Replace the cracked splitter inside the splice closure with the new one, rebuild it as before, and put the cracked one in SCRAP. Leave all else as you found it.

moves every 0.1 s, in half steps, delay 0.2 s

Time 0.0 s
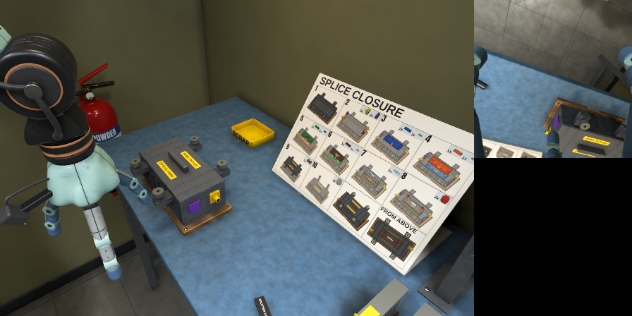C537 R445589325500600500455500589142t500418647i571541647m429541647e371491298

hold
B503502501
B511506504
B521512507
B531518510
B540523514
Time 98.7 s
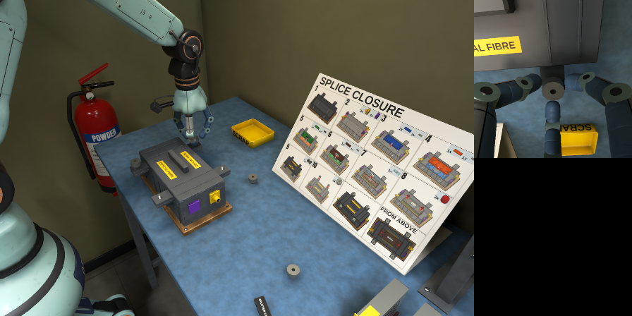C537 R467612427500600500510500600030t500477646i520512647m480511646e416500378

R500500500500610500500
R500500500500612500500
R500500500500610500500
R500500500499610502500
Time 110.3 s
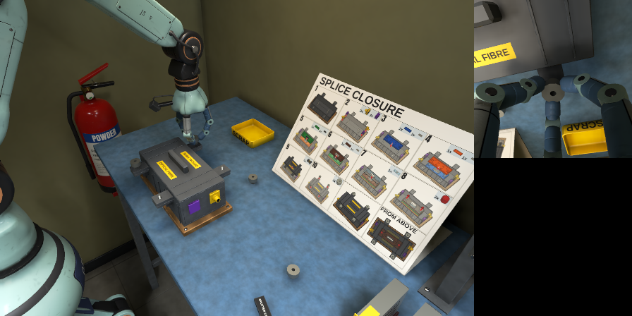C537 R467613427500600500504500600020t500482646i516508646m485509646e416500378

R500500500500388500500
R500498500500388500500
R500498500500390500500
R500500500500390500500
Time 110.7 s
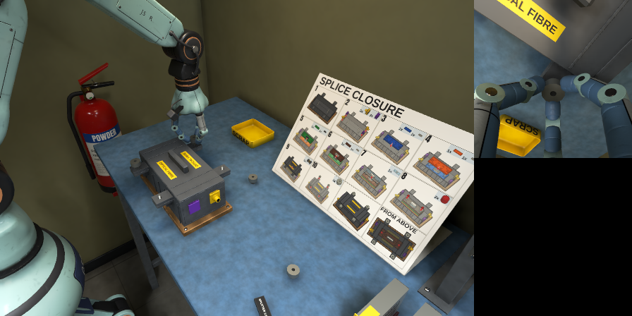C537 R467613427500600500427500569020t500482646i516508646m485509646e416500378

R500500500500390500500
R498498499502390501500
R498498499502396501500
R500500500500434500500
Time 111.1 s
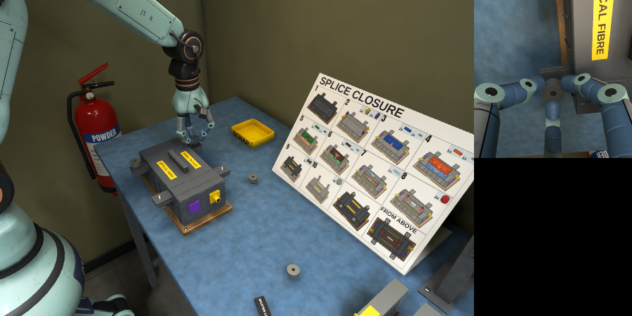C537 R467613427500600500400500504020t500482646i516509646m485509646e416500378

hold
Rt500508497i490493495m510495496
Rt500507497i492494496m508496497
Rt500505498i494495497m506497498
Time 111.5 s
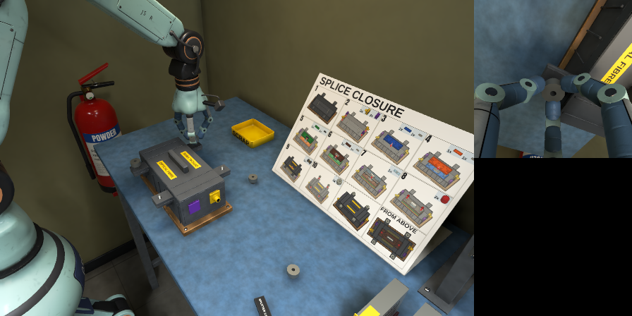C537 R467613427500600500416500446020t500482646i516508646m485509646e416500378

R500498500t500502499i498498499m502499499
R500498500500508500500t500499500i501500500m499500500
R500498500500548500500t500497500i502501500m498502500
R500498500500592500500
R500500500500614500500m499501499
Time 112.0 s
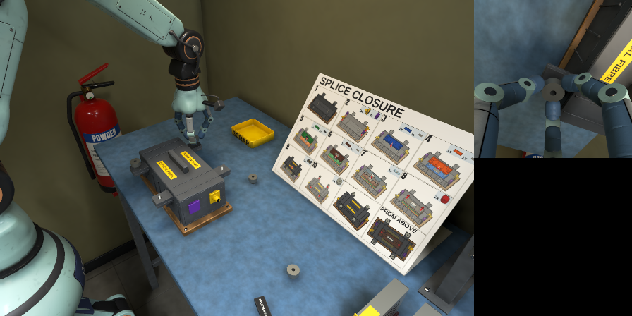C537 R467613427500600500412500452023t500480646i517509647m483509647e416500378

R500500500500616500500
R500500500498618499500i501501500m499500500
R500500500497618501500i502502500
R500500500500618500500m498500501
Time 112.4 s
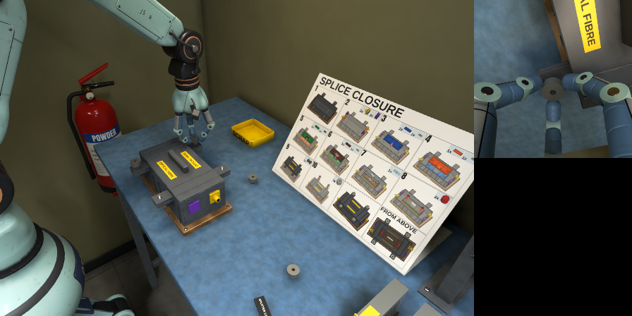C537 R467612427500600500406500534026t500478646i518509646m482511646e416500378

R500500500500618500500t500499500i501501500m499501500
R500500500500618500500m499501500
R500500500500618500500
R500500500500616500500
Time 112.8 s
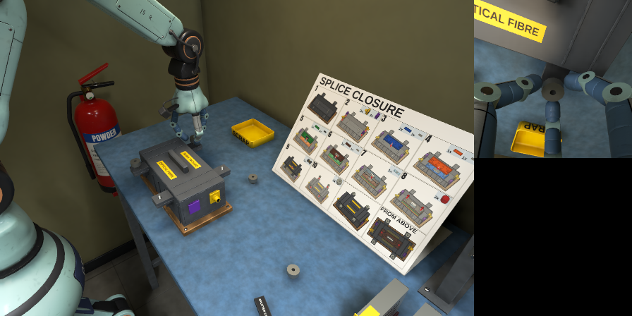C537 R467612427500600500457500590029t500478646i520511647m481511646e416500378

R500500500500616500500
R500500500499616502500
R500500500499618502500
R500500500500616500500
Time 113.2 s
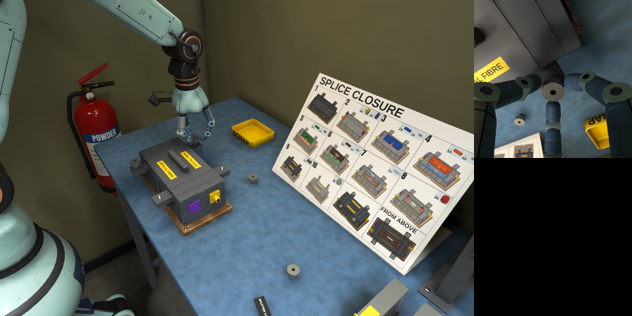C537 R467612427500600500553500585029t500477646i520511647m480511646e415500378

R500500500500616500500
R500500500500618500500
R500500500498616499500
R500500500498618499500
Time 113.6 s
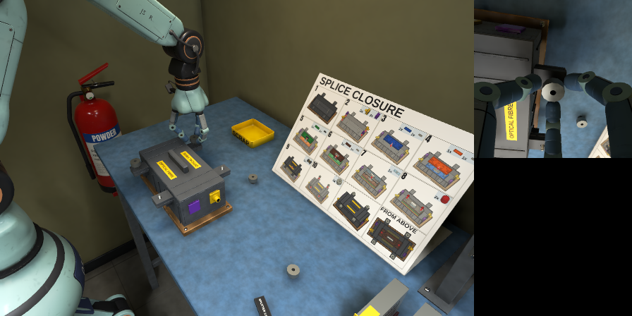C537 R467612427500600500599500512029t500477646i520511647m480511646e416500378

R500500500500618500500
R500504500500616500500
R500506500500610500500
R500504500500566500500
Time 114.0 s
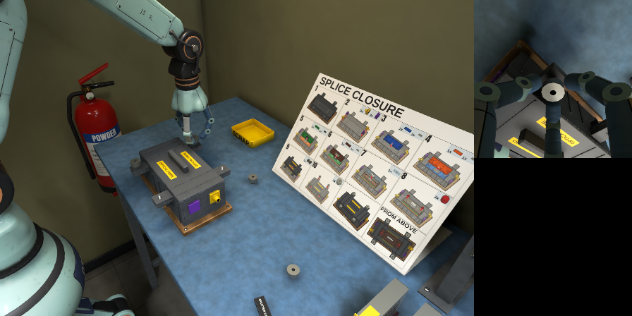C537 R467612427500600500572500430029t500477646i520511647m480511646e416500378

R500500500500524500500
hold
R500500500
Rt500504500i496498500m504498500
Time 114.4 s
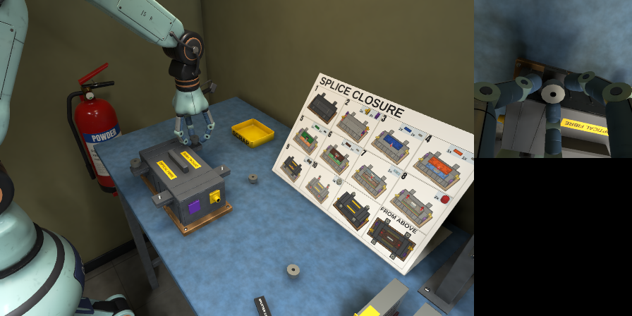C537 R467613427500600500538500407029t500477646i520511647m480511646e416500378

hold
R500502500t500504500i496498500m504498500
Rt500504500i498499500m504498500
R500502500500492500500t500501500i497499499m502498499
R500502500500452500500t500505498i492495496m507496496
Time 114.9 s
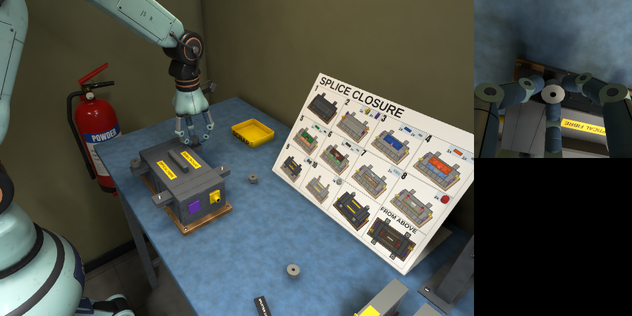C537 R467613427500600500538500408023t500481646i517510647m483510647e416500378

R501502498500408500500t500509495i487492493m512493493
R500500500500388500500
R498500499500382500500t500510495i487493493m513494493
R498500499500382500500t500509496m513494494
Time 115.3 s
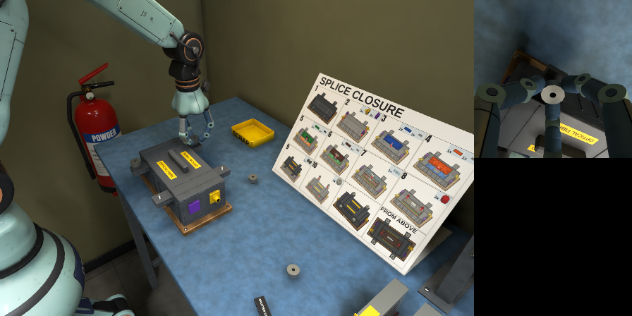C537 R467613427500600500568500427020t500482646i516509646m484509646e416500378

R501500498500382500500
R501500498502384501500
R500498500502384501500
R501498498500384500500
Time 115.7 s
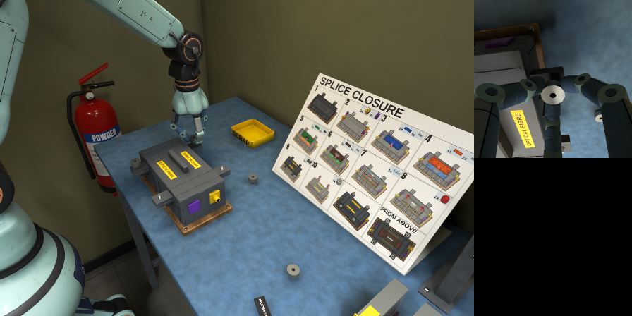C537 R467613427500600500600500508020t500482646i516509646m485509646e416500378

R501500498500382500500
R500500500500384500500
R500500500500384500500
R500500500500382500500
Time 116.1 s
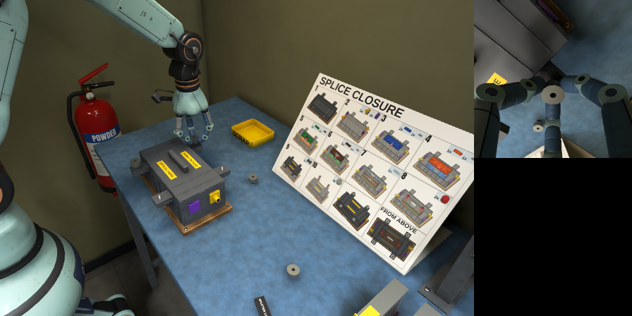C537 R467613427500600500557500582020t500482646i516509646m485509646e416500378

R500500500500384500500
R500498500500382500500
R500498500502382501500
R500500500502382501500
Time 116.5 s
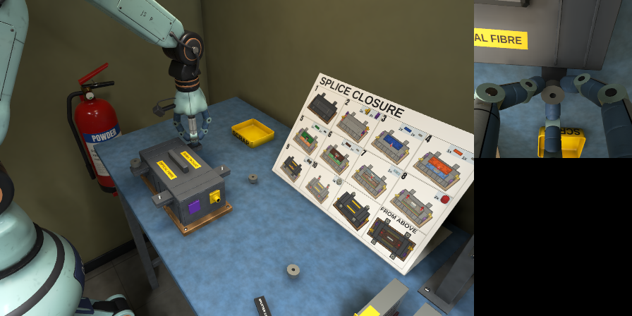C537 R467613427500600500473500596020t500482646i516509646m485509646e416500378

R500500500500384500500
R500500500501382498500
R500500500501382498500
R500500500500382500500
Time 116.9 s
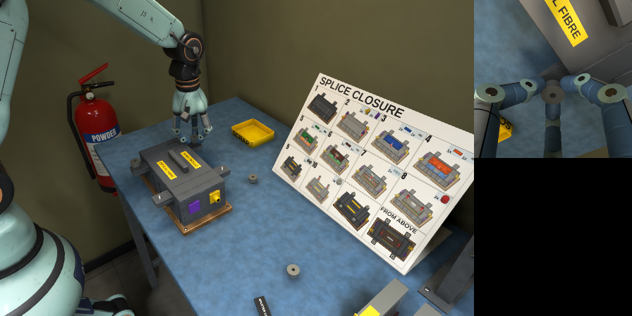C537 R467613427500600500408500540020t500482646i516508646m484509646e416500378

R500498500500392500500
R500496500500434500500
R500492500500476500500
R500494500i488493494m513494493
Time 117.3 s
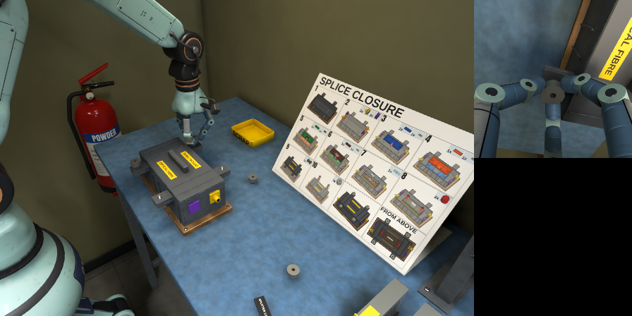C537 R467613427500600500411500455020t500482646i516508646m484509646e416500378

hold
hold
R500486500500512500500t500508496i489494494m512494494
R502472504500528500500t500508497i490495495m511495495
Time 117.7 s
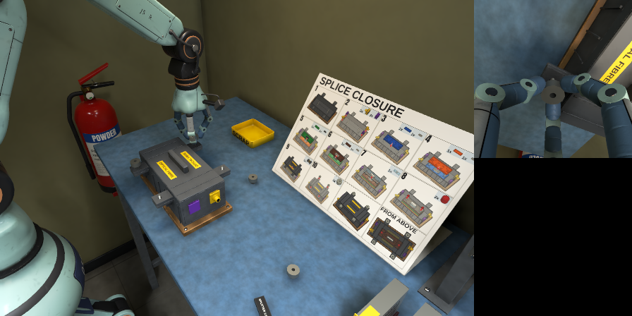C537 R467612427500600500416500445020t500482646i516508646m485509646e416500378

R513458520500556500500t500507497m510495495
R528454542500582500500
R546476569500598500500i490496496m509495496
R556508588500606500500i491496496
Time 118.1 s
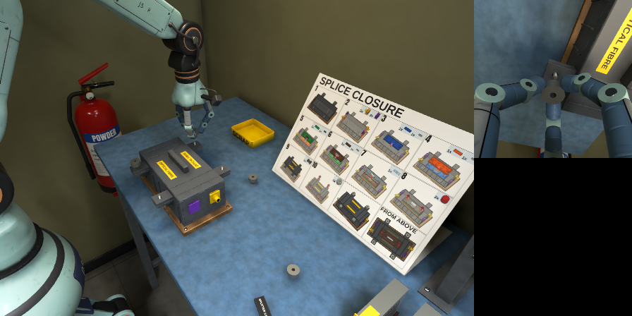C537 R468607429500600500406500466020t500482646i516508646m485509646e415499377

R550554574499610502500t500506497
R533592549500608500500
R520606532501602498500
R513602520501592498500
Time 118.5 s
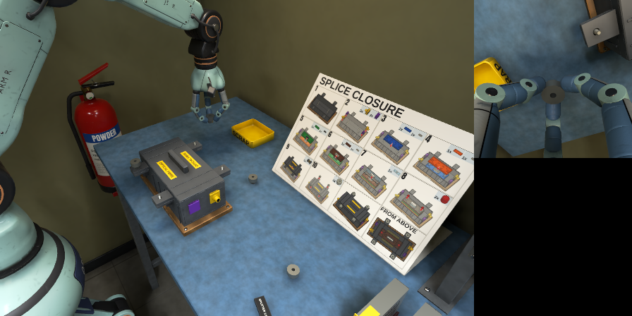C537 R478606443500600500406500533020t500482646i516509646m485509646e424509389

R509584513501574498500
R505560508501554498500
R501542503500536500500
R498528499500522500500
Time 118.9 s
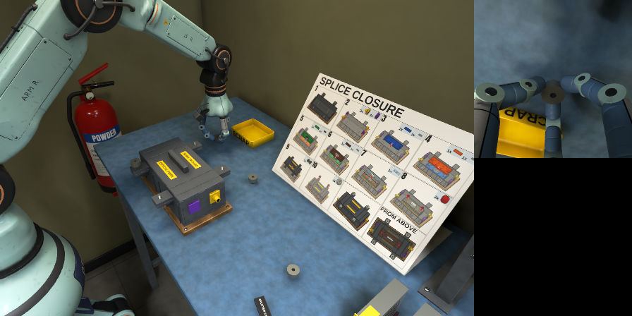C537 R482630450500600500457500590020t500482646i516509646m485509646e431521397

R499512497500512500500
hold
R500500500
hold
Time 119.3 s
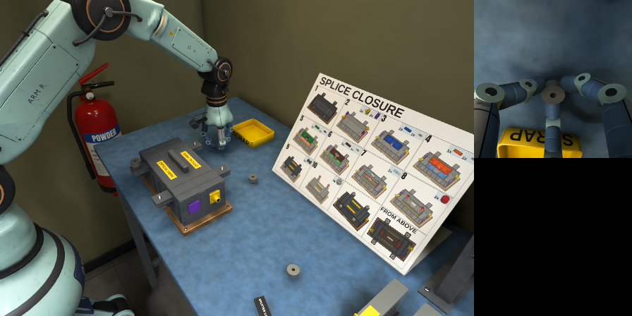C537 R482636450500600500476500597020t500482646i516509646m485509646e433524399

Rt500504498i493497497m507496496
Rt500501499i498499499m502499499
Rt500499500i501501500m499501500
Rt500497500i503502500m497502500
Rt500496500i504502500m497502500
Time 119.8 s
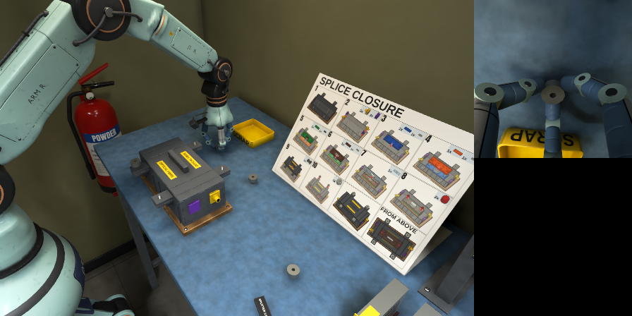C537 R482636450500600500476500597022t500481646i517509646m484509646e433524399

hold
Ri503502500m497502500
Rt500498500
R500498500t500498501
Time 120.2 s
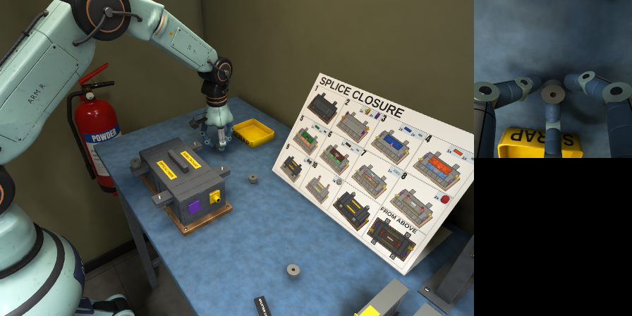C537 R482636450500600500476500597030t500477646i520511646m481511646e433524399

R500486500
R500474500
R500468500
R500468500
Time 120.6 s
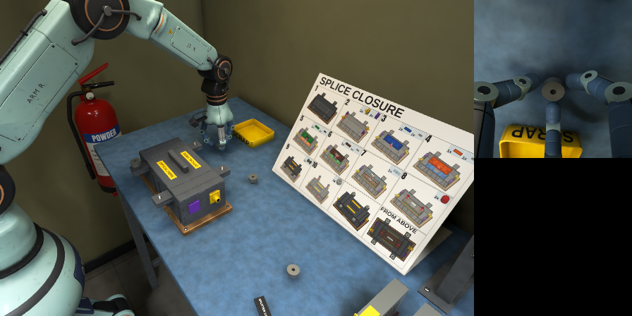C537 R483634450500600500476500597034t500475647i522512646m479513646e433523399

R500480500
hold
hold
hold
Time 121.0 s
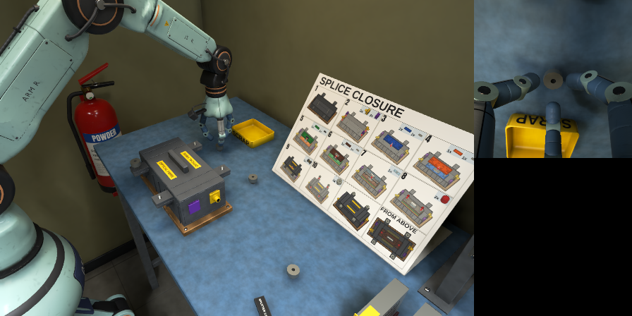C537 R482629450500600500476500597034t500475647i522512646m479513646e431520397

R495484497500520500500
R491466492500546500500
R485446486500572500500
R480432480500592500500
R477424476500602500500
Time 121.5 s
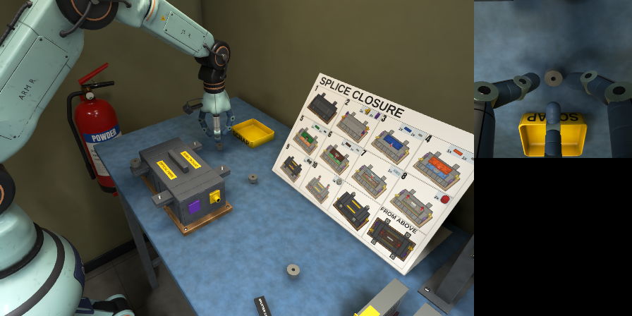C537 R481624449500600500499500600034t500475647i522512646m479513646e430518396

R477428476500606500500
R469442471499608502500
R459460460499610502500
R450480449499610502500
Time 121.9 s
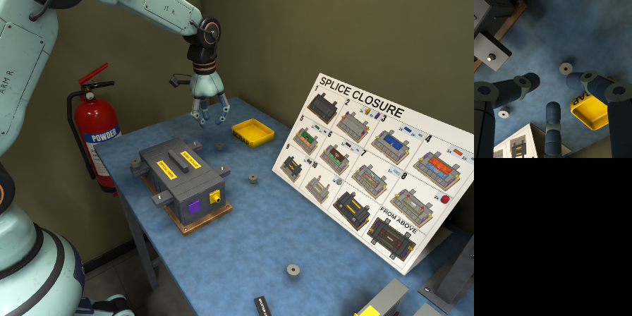C537 R476608444501600501570499571034t500475647i522512646m479513646e423508388

R441494444499610502500
R438500441499610502500
R439500440497610501500
R439500440497612501500
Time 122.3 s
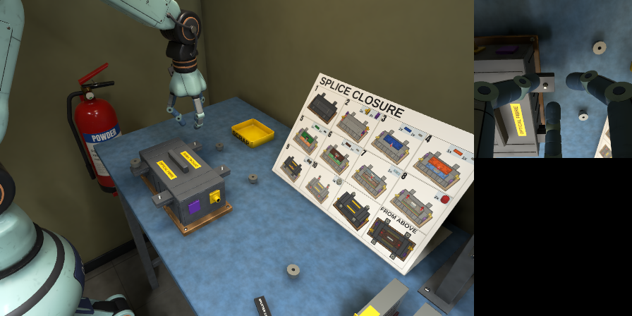C537 R464604433500600501600500496034t500475647i522512646m479513646e414499379

R439500440499610502500
R439500440500610500500
R439498440500610500500
R439498442499608502500
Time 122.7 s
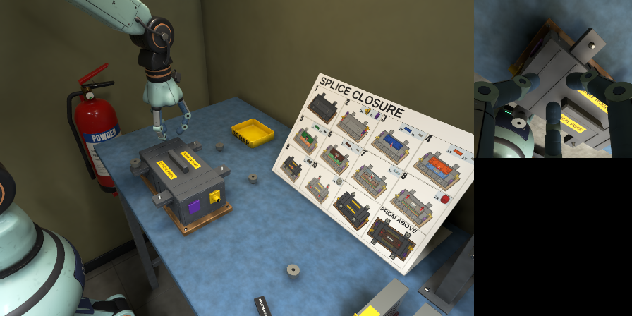C537 R450604420500600500564500423034t500475647i522512646m479513646e404492368

R443500445499604502500
R450502452499590502500
R459502460499576502500
R476506475499556502500
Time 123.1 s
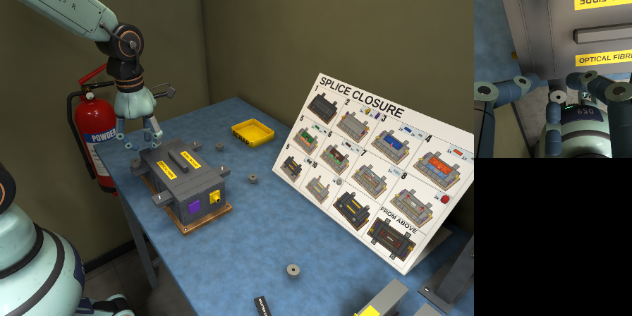C537 R437604407501600501489501401034t500475647i522512646m479513646e393488356

R487510487497538501500
R495508497497518501500
R500502500
hold
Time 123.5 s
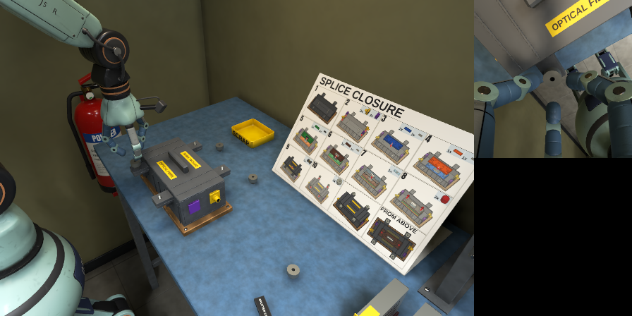C537 R432606402500600500454500411034t500475647i522512646m479513646e389487351

hold
R500516500
R500532500
R500534500
R500526500
